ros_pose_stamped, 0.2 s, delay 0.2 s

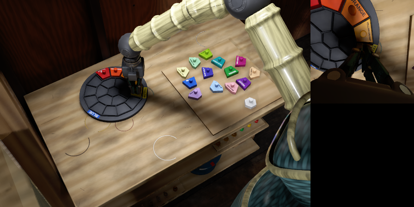R 813 -80 57, 0 0 -100, -66 -76 0, 9. Base. Camera 37 391 1188, 47 -34 -81, -63 -78 -4
pose: {position: {x: 0.8130, y: -0.0797, z: 0.0572}, orientation: {x: 0.937, y: -0.350, z: -0.002, w: 0.001}}
gripper: {position: 0.0095}
base: {forward: 0.0000, left: 0.0000, turn_left: 0.000}

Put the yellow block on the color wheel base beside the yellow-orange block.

pose: {position: {x: 0.8136, y: -0.0800, z: 0.0513}, orientation: {x: 0.937, y: -0.350, z: -0.001, w: 0.000}}
gripper: {position: 0.0000}
